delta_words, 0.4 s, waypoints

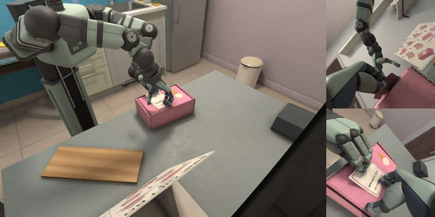R -34 461 578, -25 96 -14, 89 29 36, 58, tips 12 3 104, 18 72 106, 4 75 105, -11 76 102. L -58 460 648, 46 50 -73, -26 87 43, 0, tips 13 -36 104, 18 -45 105, 4 -45 105, -10 -42 103. Base. Camera 1379, -2 65 76, 100 3 0

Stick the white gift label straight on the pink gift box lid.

R left 4 down 10 away 1 tipnear 1 cw 4 tipleft 1 open 9t500500500i499513499m499505501r500500500 L right 6 away 4 cw 4t499490496i499509496m500502499r501502499 B500500500
